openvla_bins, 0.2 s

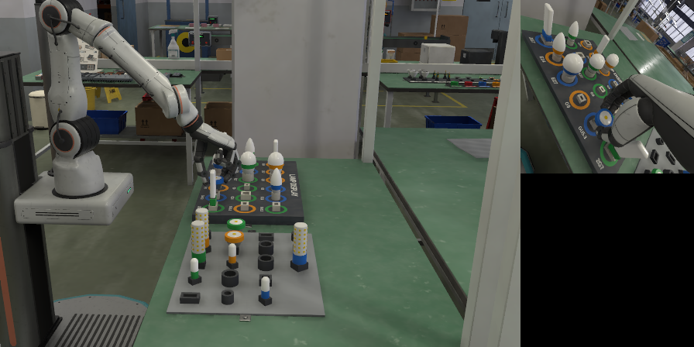R -139 12 1731, -1 95 32, 88 -15 46, 41, tips 21 33 177, 34 95 178, 8 96 177, -14 61 80, -31 59 72. Base. Camera 662, 1 -95 -32

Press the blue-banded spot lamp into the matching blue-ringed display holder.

128 132 129 128 128 128 49 128 128 128 128 128 128 128 128 128 128 128 128 128 128 128 128 128 128
